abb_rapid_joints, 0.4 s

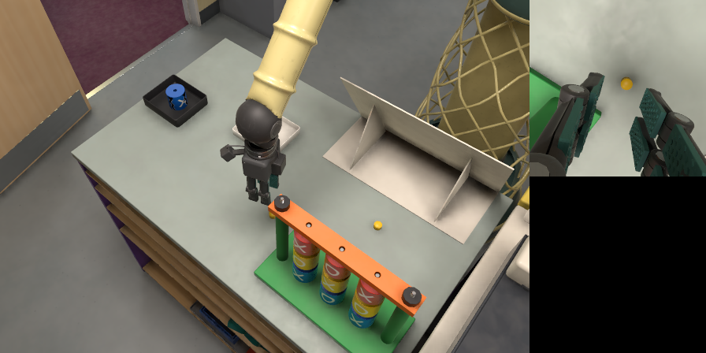R joints 112 13 1 68 -8 -44 75, 909 -375 147, 0 0 -100, -99 -16 0, 38. Torso joints 818. Camera 1402 -38 1045, -48 -32 -82, -52 85 -3
MoveAbsJ [112.0,12.7,0.9,68.2,-7.8,-43.8,75.2], vmax, fine, tool0;
g_MoveTo 37.8;
Set_torso [818.0];

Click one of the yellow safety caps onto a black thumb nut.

MoveAbsJ [106.9,13.7,3.0,69.6,-11.2,-37.4,68.2], vmax, fine, tool0;
